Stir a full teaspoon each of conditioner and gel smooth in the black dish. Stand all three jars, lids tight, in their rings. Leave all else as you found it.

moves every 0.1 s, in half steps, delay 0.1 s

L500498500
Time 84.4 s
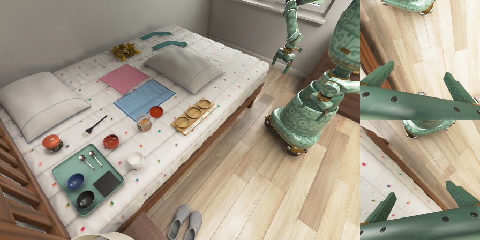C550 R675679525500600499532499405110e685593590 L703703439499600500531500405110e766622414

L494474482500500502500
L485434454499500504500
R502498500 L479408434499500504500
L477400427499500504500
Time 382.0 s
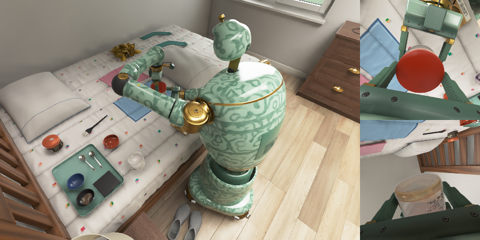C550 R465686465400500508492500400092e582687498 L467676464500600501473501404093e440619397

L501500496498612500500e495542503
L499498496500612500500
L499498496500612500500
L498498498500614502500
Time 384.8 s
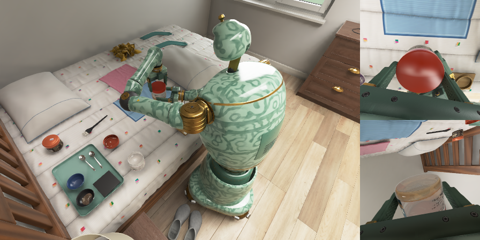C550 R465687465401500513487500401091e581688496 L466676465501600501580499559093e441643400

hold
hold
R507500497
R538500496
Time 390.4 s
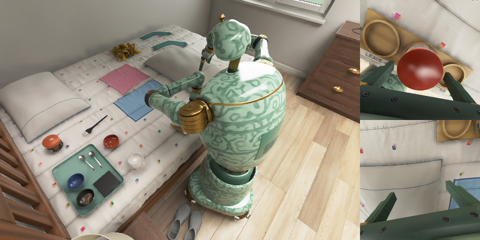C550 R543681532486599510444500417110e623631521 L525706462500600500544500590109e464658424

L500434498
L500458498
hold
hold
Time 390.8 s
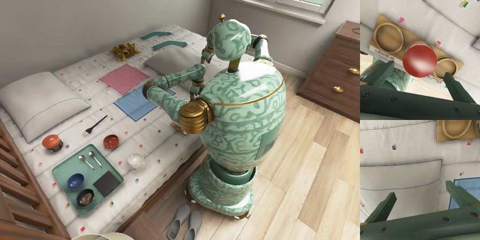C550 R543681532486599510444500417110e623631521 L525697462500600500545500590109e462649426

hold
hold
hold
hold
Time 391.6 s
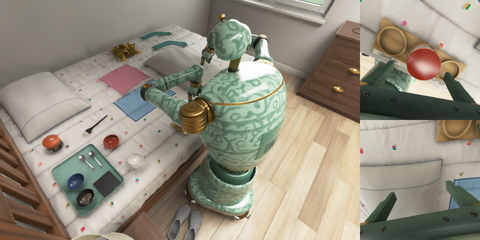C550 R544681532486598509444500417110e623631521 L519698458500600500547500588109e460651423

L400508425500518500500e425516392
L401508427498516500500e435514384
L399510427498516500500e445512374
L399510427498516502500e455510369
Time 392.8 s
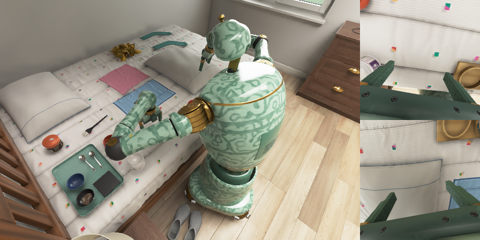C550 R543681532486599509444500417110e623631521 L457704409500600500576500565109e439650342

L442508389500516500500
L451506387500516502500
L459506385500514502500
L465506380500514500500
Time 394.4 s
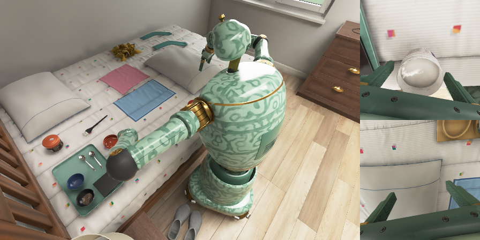C550 R543681532486599510444500417110e623631521 L441725367501600500587500550109e455624313

L500524498
hold
hold
hold
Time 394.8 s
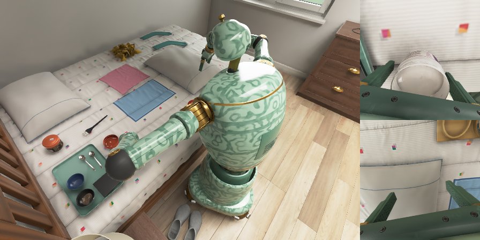C550 R543681532486599510444500417110e623631521 L441728367500600500587500550109e454626314

L500498500500500500460
L502498500500500500460
L502500500500500500471
hold
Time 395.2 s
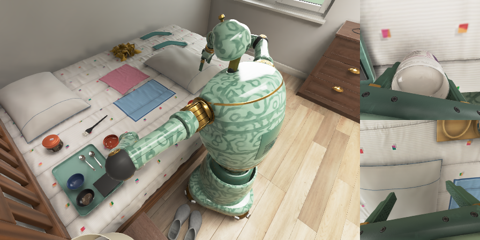C550 R543681532486599510444500417110e623631521 L441728367500600500587500550083e454626314

L500500500
hold
hold
L500476500
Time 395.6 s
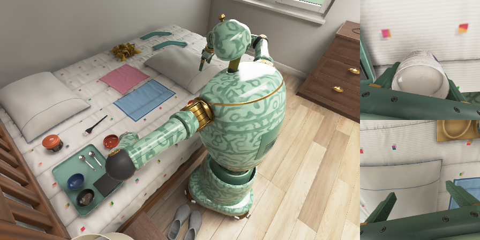C550 R543681532486599510444500417110e623631521 L441728367500600500587500550083e454626314

L503454507
L518458549500490500500
L533478593500480500500
L542488618500476500500
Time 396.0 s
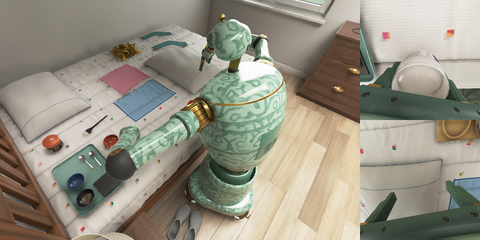C550 R543681532486598510444500417110e623631521 L443721374500600500584500554083e454625313

L544490620502476500500
L544488618502476500500
L544488620500476500500e458588597
L542490618500476500500e465578613
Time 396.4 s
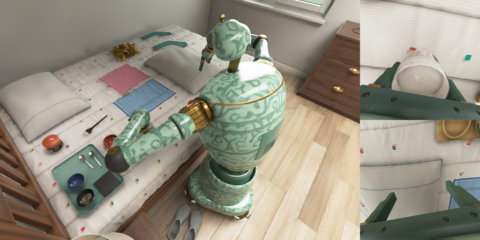C550 R543681532486599510444500417110e623631521 L452719399500600500573500568083e444643327

L542490618500476502500e472564621
L544488618500474500500
L544488618502474500500
L544490618502476500500
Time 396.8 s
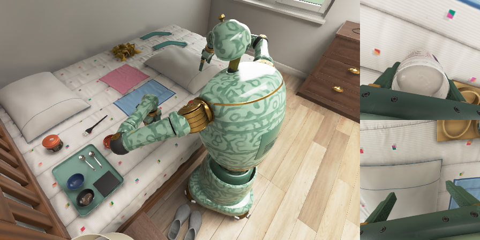C550 R543681532486599510444500417110e623631521 L461717424500600500559500580083e438658352

L543490616502476500500
L543490616502476500500
L541496611502476500500
L534516589502480500500
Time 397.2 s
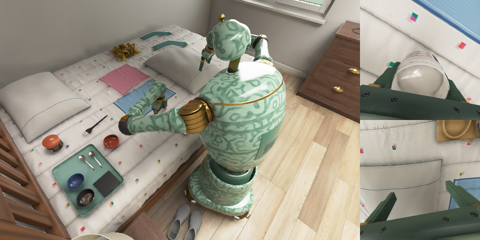C550 R543681532486599510444500417110e623631521 L470716449500600500544500590083e440662380

L522538560502486500500
L510546529
L503544507
L500536498
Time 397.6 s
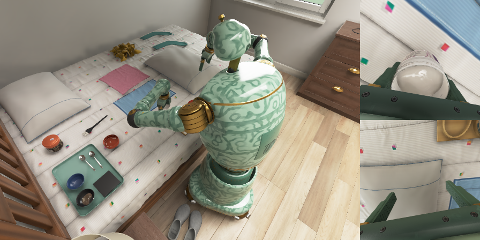C550 R543681532486599510444500417110e623631521 L474724461500600500537500593083e446667394

L501528496
L500514498
hold
hold
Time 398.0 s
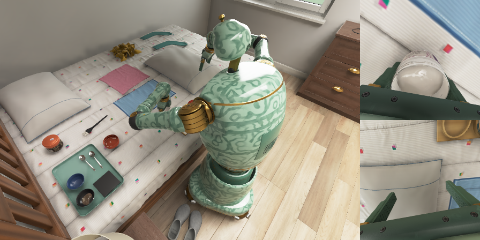C550 R543681532486598510444500417110e623631521 L474728461500600501537499593083e448670393

L498506498500500500527
hold
hold
hold
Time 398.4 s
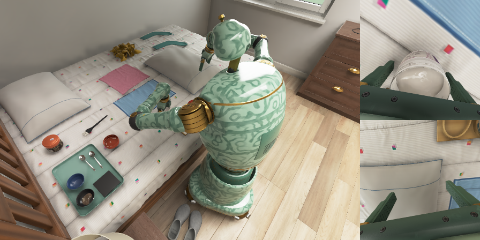C550 R543681532486599509444500417110e623631521 L474729461500600501537499593110e448670393

L500500498
L500500498
hold
hold
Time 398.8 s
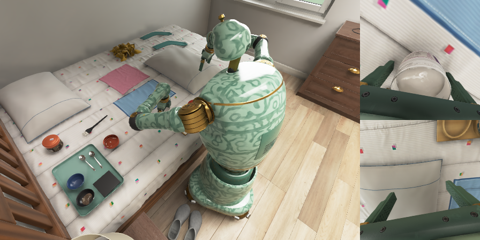C550 R543681532486599510444500417110e623631521 L474729460500600501537499593110e448670393

L500464500
L500428500
L502412500
L497418495498498500500
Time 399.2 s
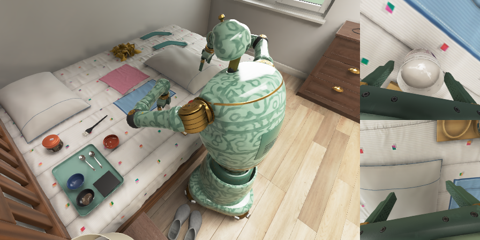C550 R543681532486599510444500417110e623631521 L474717460500600501537499593110e445664394

L474436480498492500500
L449454460500486500500
L424476443500482500500
L410492432498478500500
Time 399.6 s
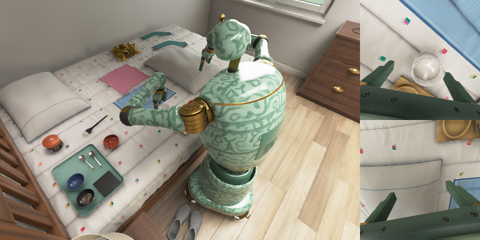C550 R543681532486599509444500417110e623631521 L467707455500600501530499595110e440657389

L405504428498476500500
L403510426500474500500
L403514426500474500500
L405516426500476500500
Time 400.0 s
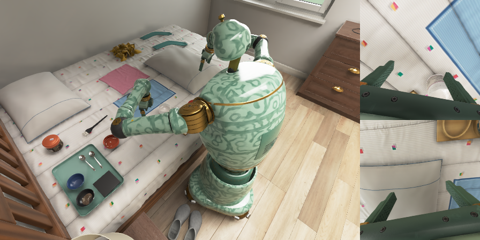C550 R543681532486599509444500417110e623631521 L446709440500600501512499599110e436654370

L405516426500476500500
L405516426500476502500
L405516428500476502500
L405516428500476502500
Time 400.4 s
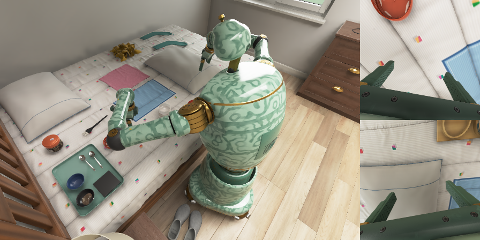C550 R543681532486599510444500417110e623631521 L426712424500600501495499600110e436652354

L405516426500476500500
L405514426500476500500
L405516426500474502500
L410516433500476502500
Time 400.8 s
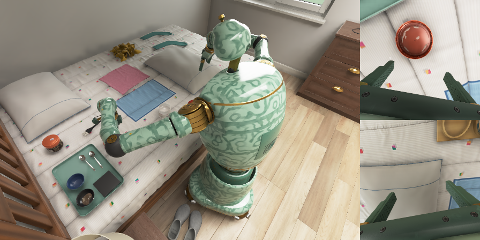C550 R543681532486599510444500417110e623631521 L405716409501600501477500597110e438650345

L444510457500486502500
L481502486
hold
hold
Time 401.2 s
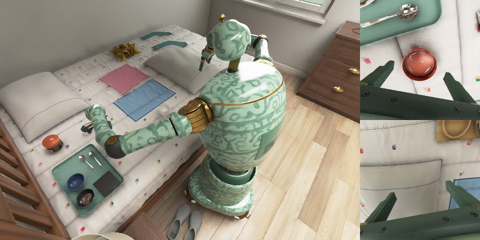C550 R543681532486599510444500417110e623631521 L395718401500600501468499595110e438650344

hold
hold
hold
L502498500
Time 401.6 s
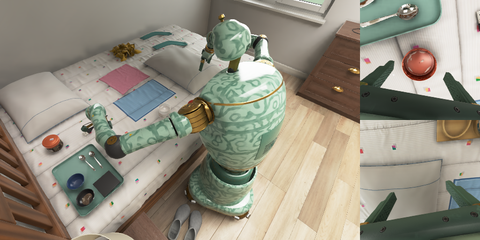C550 R543681532486599510444500417110e623631521 L395718401500600500469500595110e438650344

hold
L500498500
L500498500
hold
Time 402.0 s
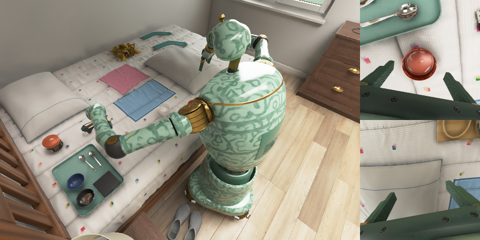C550 R543681532486599510444500417110e623631521 L395718401500600500469500595110e438650344

L504516501
L506548499
L506564499
L504552501
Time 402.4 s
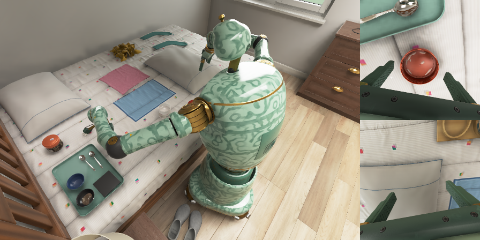C550 R543681532486599510444500417110e623631521 L396725402500600500469500595110e438652345

L502528500
L500510498
hold
hold
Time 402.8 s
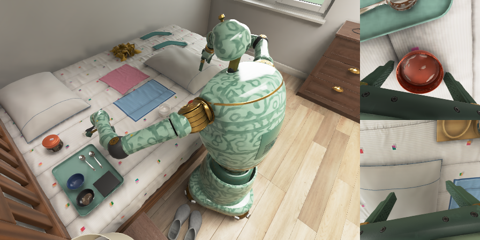C550 R543681532486599510444500417110e623631521 L396730402500600500468500595110e439655346

L502498500500500500460
L500498500500500500460
L500498500500500500470
hold
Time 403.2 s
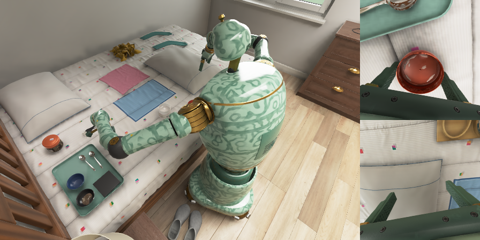C550 R543681532486599510444500417110e623631521 L396730402500600500469500595088e439655346

hold
hold
L500470498
L507442504502502498500
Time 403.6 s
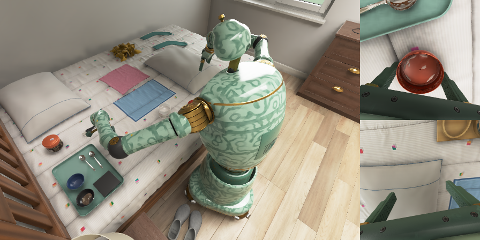C550 R543681532486599510444500417110e623631521 L397730402500600500469500595088e439655346

L538428531513514488500
L575432559524526474500
L591434571529534469500
L595434574533536470500
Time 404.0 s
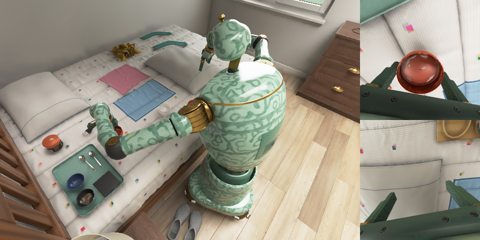C550 R543681532486599510444500417110e623631521 L407715410511599511480491598088e439651343

L597432574537534473500
R497496495501498504500 L597430574538534474500
R474482476501482525500 L597428574540532476500
R450468455500464545500 L596428576544532477500e498504510
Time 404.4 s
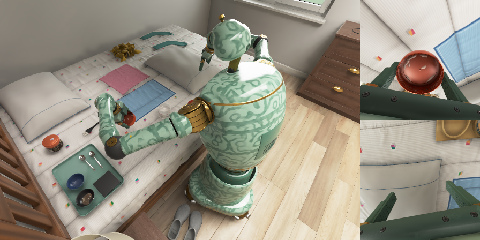C550 R541680530478597509448496414110e625632520 L429699427536588532504464593088e438650343

R441458442502456558500 L597426574545530479500
R439456440501456560500 L593426573545528481500
R439454440501456560500 L593426573547526482500
R440452438501454560500 L593428573549524482500
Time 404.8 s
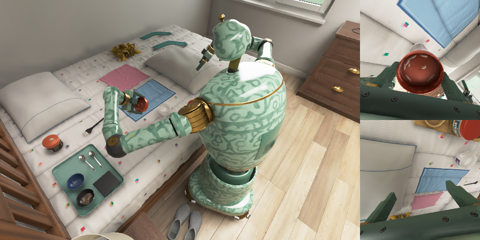C550 R530672519444583499478484404110e632635518 L446686441553571546515439578088e438652346

R443450434501452560500 L593426571550522484500
R445450435501454562500 L593424571552518487500e505536536
R446450435499454561500 L591424571554516487500e507542542
R448450436499454559500 L591424571554514487500e513552554
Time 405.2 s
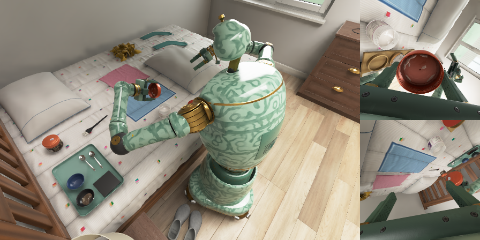C550 R516661504417549472524485404110e634643516 L468668458568542559517412543088e439661355

R448448436501456560500 L589422570556512488500e519558561
R451448434501456562500 L589422570555508489500
R455448433499454561500 L589422570555504489500
R460452440500458557500 L583428563551502491500
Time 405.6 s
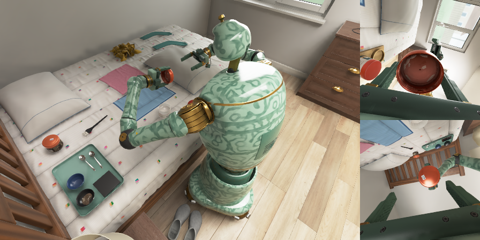C550 R507651492417518448553501415110e626653517 L485654471575516564513401510088e442670366

R475468462500474537500e438570483 L551452538534502493500
R493486484499490516500e474534488 L520482512
L504496501
hold
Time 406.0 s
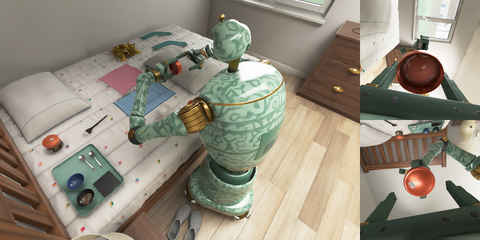C550 R503646486424500435565514425110e614667514 L494646478576500565509401490088e448678377

R497500495
R478496479
R459492462
R452494459
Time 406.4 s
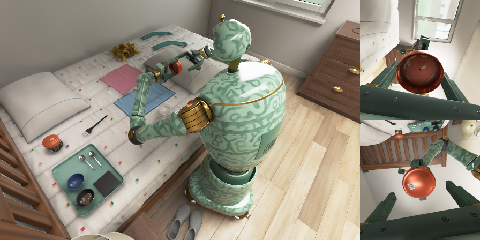C550 R500646483424499435565514425110e612668514 L494646478576500565509401490088e448678377

R459496462
R469498471
R478498479
R488498489
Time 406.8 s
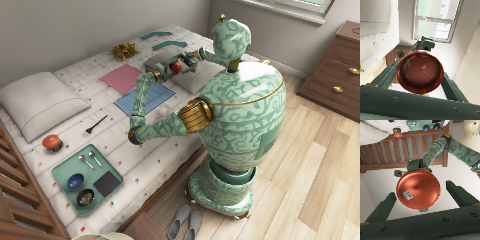C550 R492645476424499435565514425110e603669515 L494646478576500565509401490088e448678377

hold
hold
R502500500500500500460
R500500500500500500460
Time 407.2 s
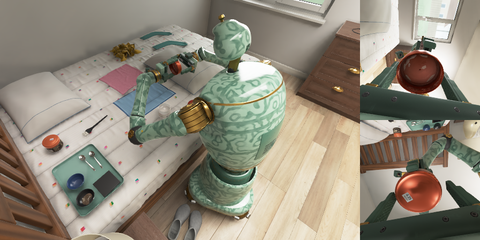C550 R491645475424500435565514425107e601669515 L494646478576500565509401490088e448678377

R500500498500500500472
hold
hold
hold
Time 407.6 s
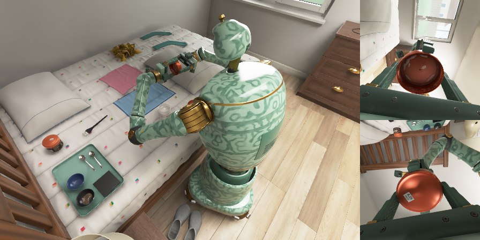C550 R491645475424499435564514425089e601669515 L494646478576500565509401490088e448678377

hold
hold
L500498500500498500522
hold
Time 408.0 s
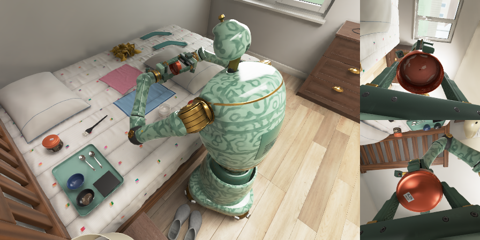C550 R491645475424499435564514425089e601669515 L494646478576500565509401490088e448678377

hold
R502498500 L500498500
L488498489
L468498470
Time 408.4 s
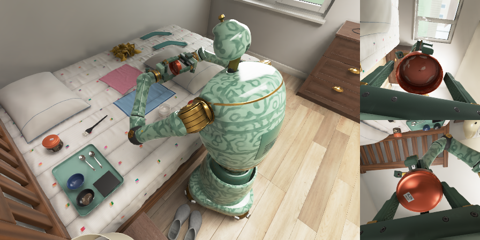C550 R491645475424500435565514425089e601669515 L493646477576500565509401490110e448678376

L452500457
L449500454e490490451
L459498464e492490461
L479498481e496496481
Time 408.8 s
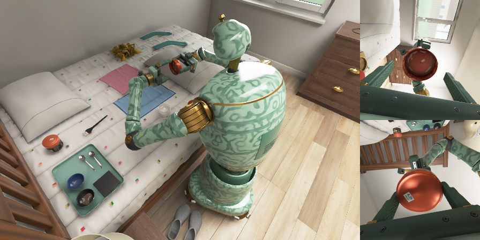C550 R491645475424500435565514425089e601669515 L484646469575500566509401490110e447677369

Le499500496
hold
hold
R495524493537498508500e492482509 L477512483467494491500
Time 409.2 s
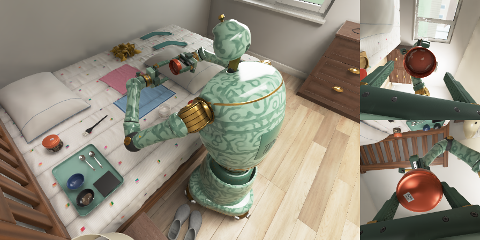C550 R491645475424500435565514425089e601669515 L482646468576500565509401490110e446676366

R488550487574494516500e483474513 L453528469432488483500
R487560485588488521500e475474511 L441534459419482478500
R488562489588482519500 L441536461419476478500
R488560489588474519500 L441536461420472481500
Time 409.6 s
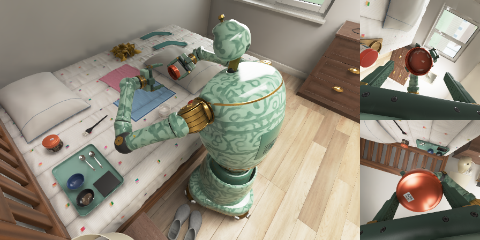C550 R488655473427523436564555447089e598665516 L473652462570522568495407536110e440665358

R488560489586470517500 L439534458422468481500
R490560490583466516500 L439534458425462480500
R490558490581460513500 L439532458426456482500
R490558492577454513500 L439532458430452485500
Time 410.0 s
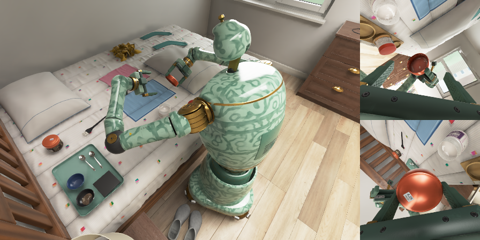C550 R485670470438556445559579514089e587661517 L458661452557553563464448577110e436648348

R491556492574450510500 L439532458434448486500
R491556492570444507500 L439532458435442486500
R492556490569440503500 L438532456439436489500
R494556490566434500500 L438532456444432492500
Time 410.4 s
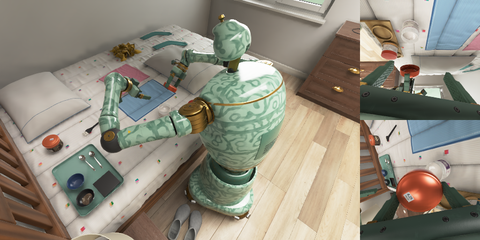C550 R483681469452576457540563566089e578658515 L447667445542573554433485573110e436642346

R493554492560432497500 L438530456448430495500
R493554492555430493500 L440528456453428498500
R493554492551426491500 L438528456457426501500
R493552492546424487500 L438528456460424504500
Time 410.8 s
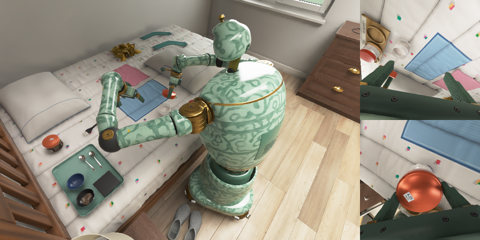C550 R482694467472593474497526597089e565654510 L433674435520589540405508529110e436638344

R493550494543422483500 L438526456464420507500e497482503
R493550492540420478500 L438526454467420509500
R493544494533426479500 L442524457473424511500
R497526495519454486500 L465514474486452509500
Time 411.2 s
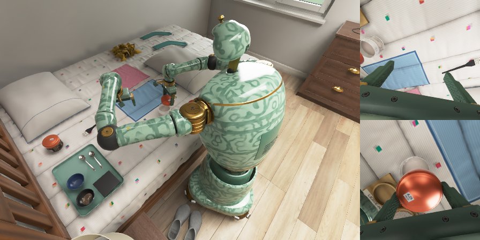C550 R480705466495600495444502583089e550653500 L420680426498598521405504470110e436635344

L488504491495482505500
L502498498
R500498500500500500500
hold
